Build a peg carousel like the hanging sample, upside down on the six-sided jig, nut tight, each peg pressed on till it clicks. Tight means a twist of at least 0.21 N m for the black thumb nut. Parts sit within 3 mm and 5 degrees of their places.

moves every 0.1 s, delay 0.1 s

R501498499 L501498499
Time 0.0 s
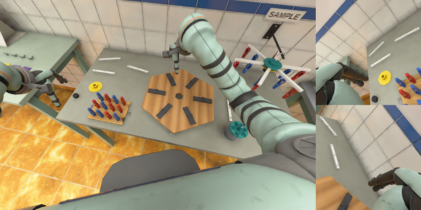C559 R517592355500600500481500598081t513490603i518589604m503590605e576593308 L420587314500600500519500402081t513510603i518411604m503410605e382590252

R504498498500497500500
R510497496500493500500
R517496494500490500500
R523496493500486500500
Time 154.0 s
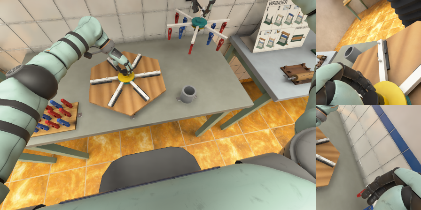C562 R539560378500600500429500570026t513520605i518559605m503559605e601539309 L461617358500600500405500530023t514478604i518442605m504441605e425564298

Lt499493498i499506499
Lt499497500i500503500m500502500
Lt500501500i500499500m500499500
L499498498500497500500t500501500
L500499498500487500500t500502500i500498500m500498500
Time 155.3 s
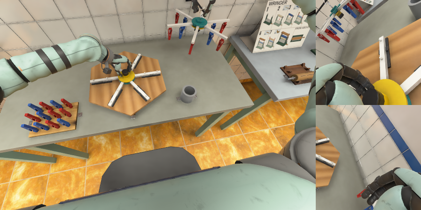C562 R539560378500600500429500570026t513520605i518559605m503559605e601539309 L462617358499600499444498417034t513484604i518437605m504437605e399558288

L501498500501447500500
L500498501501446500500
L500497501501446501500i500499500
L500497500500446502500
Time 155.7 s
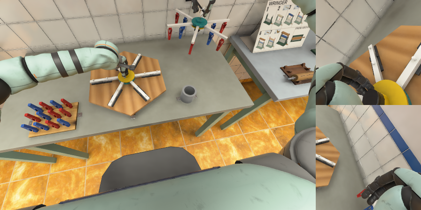C562 R539560378500600500429500570026t513520605i518559605m503559605e601539309 L462617358502600499521499402035t513484604i518437605m504437605e409559293

L500498500500447502500t500499500i500501500m499502500
L500498500500454502500t500495500i500505500m499505500
L500498499500465501500m500505500
L500498498500480501500t500496500i500505500m500505500
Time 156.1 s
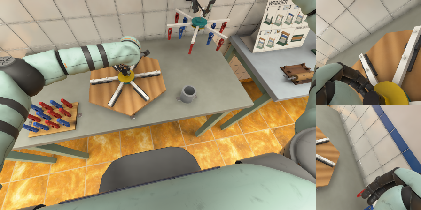C562 R539560378500600500429500570026t513520605i518559605m503559605e600539309 L462617359501600500582499442030t513482604i518439605m503440605e425558299

L499498498500494501500t500499500i500501500m501500500
L499498498500509501500t501495499i500502499m500501499
L499499498500523500500t501491498i500504499m500502499
L500499498500537500500e469502491
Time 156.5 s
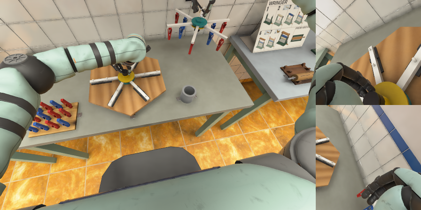C562 R539560378500600500429500570026t513520605i518559605m503559605e600539309 L462617359500600500582500442027t513481604i518441605m504441605e422559298

L500499497500548500500t500491498i500506499m500504499
L499498497500553500500t500491498
L499499498500554499500i500507499m500505499
L499499498499555499500t499491498
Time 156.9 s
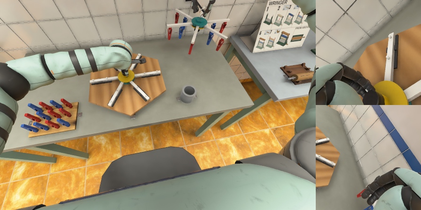C562 R539560378500600500429500570026t513520605i518559605m503559605e601539309 L463617358499600500523500403025t514479604i518442605m503441605e406560291

L499499497499555499500e477496487
L498499497500553499500
L498499498500550499500
L497499499500550499500
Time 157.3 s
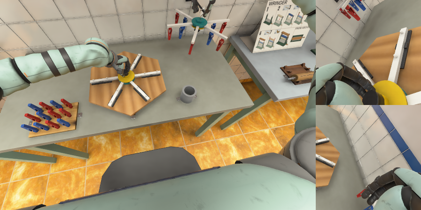C562 R539560378500600500429500570026t513520605i518559605m503559605e601539309 L462618358499600499445498417025t513479604i518441605m503441605e399559287

L497499499500552499500
L498499499500554499500
L498499499500555499500
L498499499500548499500
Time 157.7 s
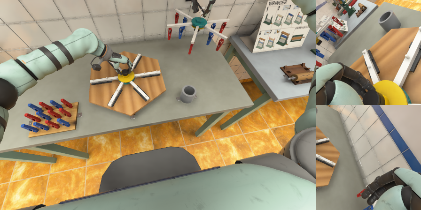C562 R539560378500600500429500570026t513520605i518559605m503559605e601539309 L462617358499600500402499482025t513479604i518441605m503441605e410565293

L499499499499538499500
L499498498499524500500
hold
L499498498500502501500t498494499i499506498m501503499
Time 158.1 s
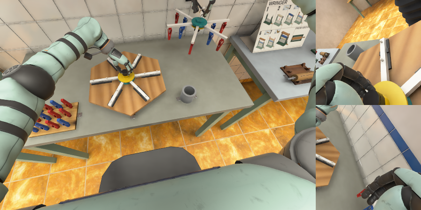C562 R539560378500600500429500570026t513520605i518559605m503559605e600539309 L461617358500600500405500530025t514479604i518442605m503442605e424564298

Lt498495499i499505499
Lt498494499i500506499
Lt498493499
Lt499497499i500503499m500502499
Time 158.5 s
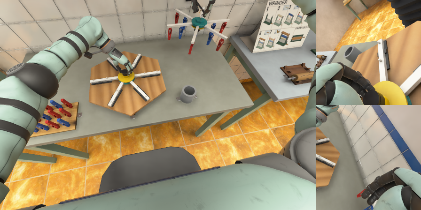C562 R539560378500600500429500570026t513520605i518559605m503559605e601539309 L461617358500600500405500530025t514479604i518441605m503441605e425563298

Lt500500499i499500500m499500500
Lt500501500i499499500m500499500
Lt500502500i500498500m500498500
L499499498501492500500t500502500i500498500m500497500
L500499497501481500500t500503500i500497500m500497500
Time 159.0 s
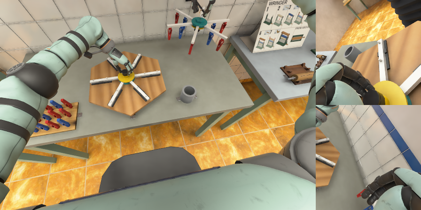C562 R539560378500600500429500570026t513520605i518559605m503559605e600539309 L461618358499600500403499525030t514481604i518439606m503439605e422564297

L500498497500469499500m500497500
L499498497500458499500t500502500e456499482
L499498497500452500500
L500498498501451499500t499502501
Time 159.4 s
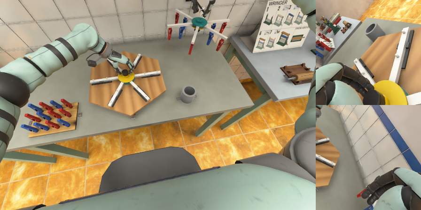C562 R539560378500600500429500570026t513520605i518559605m503559605e601540309 L462618358498600499406498467035t514484604i517437606m503436605e404563290

L501499499501452499500
L502499499501453499500t499501500
L502498498501458499500t500494500i500506500m500505500
L501498498501466499500
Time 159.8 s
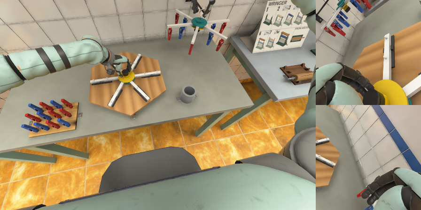C562 R539560378500600500429500570026t513520605i518559605m503559605e601540309 L462618358499600499449499414034t513484605i517438606m503437605e399555288

L500498499500477499500i500506500m500505500
L500498499500490500500t500499499i500503499m500501499
L499499498500505500500t500495499i500504499m500501499
L499499498500518500500t501491498i500506498m501502499
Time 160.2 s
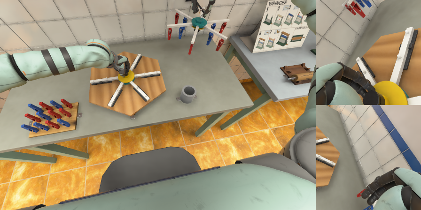C562 R539560378500600500429500570026t513520605i518559605m503559605e601540309 L462618358500600499464499407027t513480604i518441605m503440605e399555289

L499498498500529500500t501491498i500507498m501503499
L498498498500539500500t500491498i500509498m500504499
L498498498500545500500
L498498498500548499500m500504499
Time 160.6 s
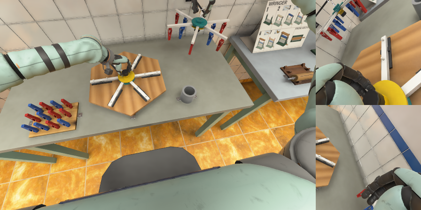C562 R539560378500600500429500570026t513520605i518559605m503559605e601540309 L462618358499600499420499440024t515478604i518441605m503441605e400558288

L498498499500549499500
L498498499500550499500
L498498499500546499500t494493498
L499498500500537500500
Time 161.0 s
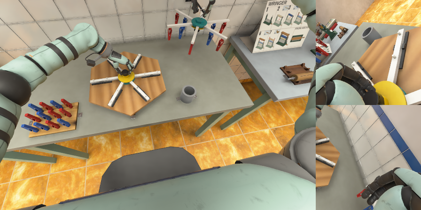C562 R539560378500600500429500570026t513520605i518559605m503559605e601540309 L461618358500600500400500508022t518476604i518442605m503441605e415564295

L499498499500525500500
L499498498500512501500t491494498
hold
hold
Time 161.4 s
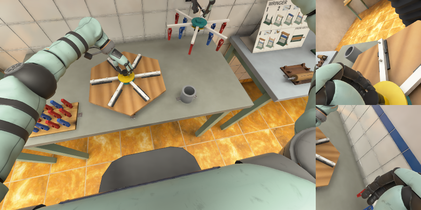C562 R539560378500600500429500570026t513520605i518559605m503559605e600540309 L461618358500600500405500530022t519477604i518442605m503442605e425563298

hold
L499498498500500500500t494496499i500504499m501501500
Lt499500500i500501500m500501500
Lt500501500i500499500m500499500e505504501
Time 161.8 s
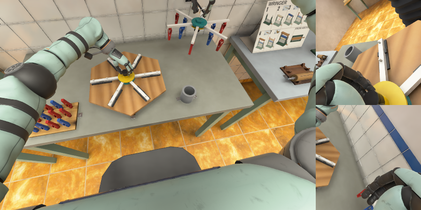C562 R539560378500600500429500570026t513520605i518559605m503559605e601540309 L461618358500600500404500530023t520477604i518441605m503442605e424563298

L499498498500498500500t499502500i500498500m500498500
L499498498500488500500t499502500i500498500m500497500
L499498497500478500500t499503500i500497500m500497500
L499498497500466500500t499503500i500497500
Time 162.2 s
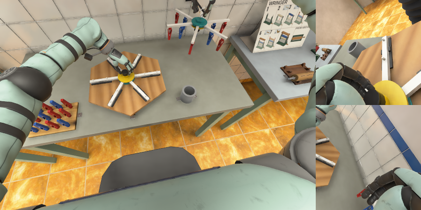C562 R539560378500600500429500570026t513520605i518559605m503559605e601539309 L461617358500600500401500512029t519480604i518439605m503439605e417566295

L500498497500456500500t499503500
L500498498500452499500t497503500m500499500
L500499498501451499500t495503500
L501499499501452499500
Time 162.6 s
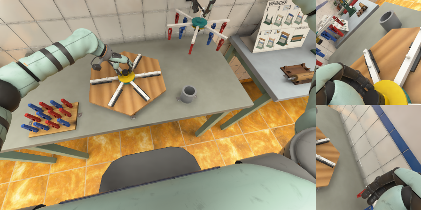C562 R539560378500600500429500570026t513520605i518559605m503559605e601539309 L462618358499600500417499444034t517483604i518436605m503437605e401564287

L502498499500452499500t497501500m501499500
L502498499500452499500
L501498499501452500500t499501501
L501498500501452500500
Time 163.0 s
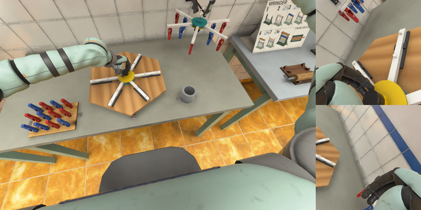C562 R539560378500600500429500570026t513520605i518559605m503559605e601539309 L462617358500600499476499403036t514485604i518436605m504436605e400560288

L500498500501453501500t499497500i500503500m500502500
L500498500501461501500m500501500
L500498500501471501500t500489498i500507499m500503500
L500498499500484501500t500499500i500501500m499500500
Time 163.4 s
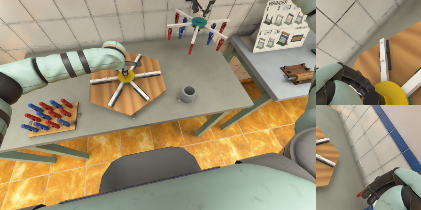C562 R539560378500600500429500570026t513520605i518559605m503559605e601539309 L462617359501600501534500406029t513481604i518440605m504438605e409561293

Lt500492499i500506499m500503500
L499498498500499501500t501493499
Lt501491498i499507498m500503499
Lt502484495i499511497m500505498
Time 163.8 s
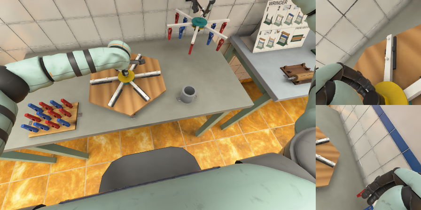C562 R539560378500600500429500570026t513520605i518559605m503559605e601539309 L463617358500600500539500408026t513479604i518441605m504440605e410561294

L499498499500501500500t502481494i499514496m500506498
L499498499500507500500t502479493i499515495m500507498
L499498498500514500500
L498498498500520500500i500515496
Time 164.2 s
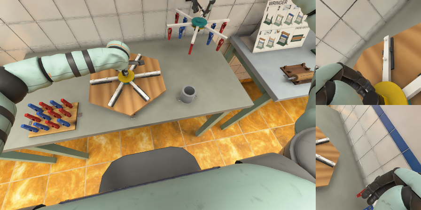C562 R539560378500600500429500570026t513520605i518559605m503559605e601539309 L462617358500600500528500404024t514478604i517442605m503441604e408561293

L498498498500525500500
L498498498500527499500
L499498498500527499500
L499498498500526500500t495481494
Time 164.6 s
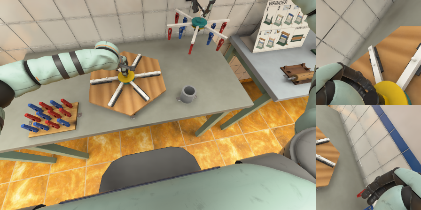C562 R539560378500600500429500570026t513520605i518559605m503559605e601539309 L462617358500600500490500401020t519476603i518443605m503442604e402561289

L499498498500525500500
L499498498500521499500t491483494
L499498499500516499500
L499498499500509500500t489483494
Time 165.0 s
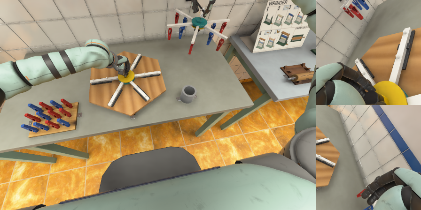C562 R539560378500600500429500570026t513520605i518559605m503559605e601539309 L462618358500600500460500408020t521475604i518443605m502442604e399561287

hold
Lt488483494m502505499
hold
Lt495488496i499511497m501504499
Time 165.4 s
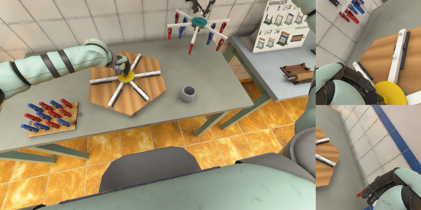C562 R539560378500600500429500570026t513520605i518559605m503559605e601539309 L462618358500600500458500409020t520475604i518443605m503442605e398560287

Lt496495499i500504499m500501499
Lt499500500i500499500m499499500
Lt499501500i500499500m500498500
L499498498499498500500t499502500i500498500m500498500
L499498498500489500500t498502500i500498500m500498500
L500498499500478500500t497507500i500496500m500495500
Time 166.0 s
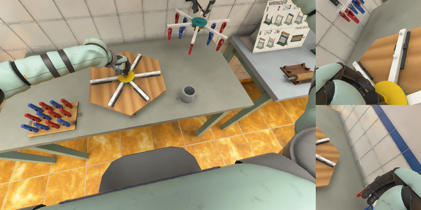C562 R539560378500600500429500570026t513520605i518559605m503559605e601539309 L462617358500600500462500408025t522477604i518440605m503440605e399560287

L500499499500466500500t494508500i500496500m500495500
L500499499500457500500t494506500m501497500e522500513
L501498500500453500500t495503501i500499500m501500501
L501498500500452501500t497501501
